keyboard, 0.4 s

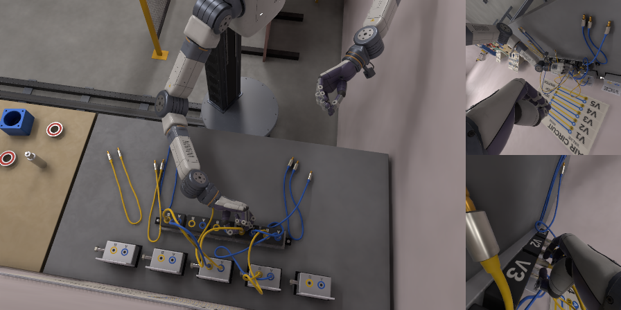R 20 1120 195, 27 37 -89, 96 2 30, 9, tips 14 30 106, 18 63 108, 7 45 64, -10 42 57, -22 41 51. L 268 852 492, -15 -4 -99, 86 -50 -11, 0, tips 14 -46 122, 22 -51 126, 4 -49 125, -13 -51 122, -28 -53 109. Base. Camera 1184, -1 92 38, 100 1 0

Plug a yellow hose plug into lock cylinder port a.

R> a2 r4 w7 z20 thumb 0 -13 4 index -2 16 5 middle 0 0 5 ring 0 0 4 little -1 -1 6
